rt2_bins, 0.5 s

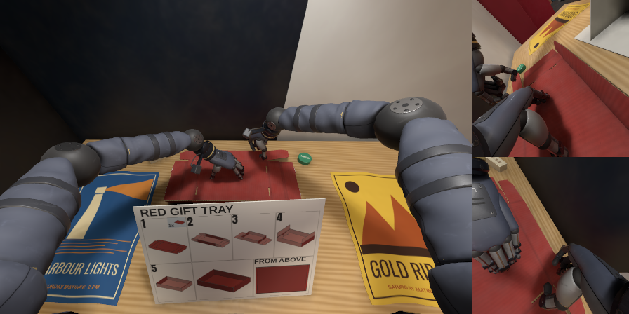R 641 -90 863, -22 -9 -97, 87 44 -24, 24, tips 16 20 106, 16 74 107, 6 44 74, -10 40 66, -21 39 60. L 564 37 816, 1 0 -100, -2 100 0, 96, tips 15 12 123, 21 -106 124, 5 -104 124, -13 -107 122, -28 -104 102. Base. Head 0 49. Camera 126 1 1437, 66 0 -75, 0 -100 0

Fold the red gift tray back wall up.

0 150 132 125 126 130 67 191 128 128 128 128 128 128 128 128 128 128 128 128 128 128 128 128 128 126 128 128 128 0 128 128 128 128 128 128 128 126 128 128 128 128 128 128 128 128 128 128 128 128
